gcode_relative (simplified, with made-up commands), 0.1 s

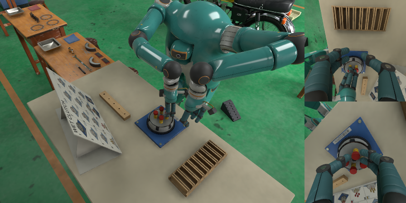R 400 198 115, 0 -1 -100, 55 83 0, 22, tips 0 -20 145, 12 19 146, -12 19 147. L 427 347 205, -1 1 -100, 100 -1 -1, 27, tips 0 23 145, 12 -22 146, -12 -22 146. Base. Camera 882 630 848, -46 -52 -72, -76 65 1

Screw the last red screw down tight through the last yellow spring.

T1 G91 G1 X0.5 Y0.1 Z0.1 A0.1 B-0.1 C12.9 S22.2
T2 G91 G1 X0.0 Y0.0 Z0.0 A0.0 B0.0 C0.0 S27.6
